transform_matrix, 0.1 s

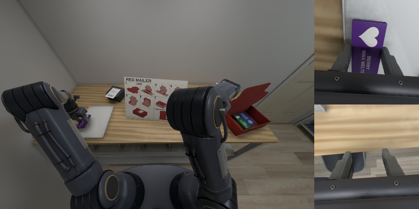R 382 -290 162, -1 0 -100, 0 -100 0, 55. L 444 507 52, 0 0 -100, 0 -100 0, 51. Base. Head 0 49. Camera 51 1 668, 66 0 -75, 0 -100 0
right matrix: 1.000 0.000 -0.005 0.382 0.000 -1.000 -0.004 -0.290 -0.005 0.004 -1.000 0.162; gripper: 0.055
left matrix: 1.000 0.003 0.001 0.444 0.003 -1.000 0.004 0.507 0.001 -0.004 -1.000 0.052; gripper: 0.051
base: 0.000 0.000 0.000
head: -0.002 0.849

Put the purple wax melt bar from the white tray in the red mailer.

right matrix: 1.000 0.000 -0.005 0.382 0.000 -1.000 -0.003 -0.290 -0.005 0.003 -1.000 0.162
left matrix: 1.000 0.003 -0.001 0.444 0.003 -1.000 0.004 0.508 -0.001 -0.004 -1.000 0.068; gripper: 0.045
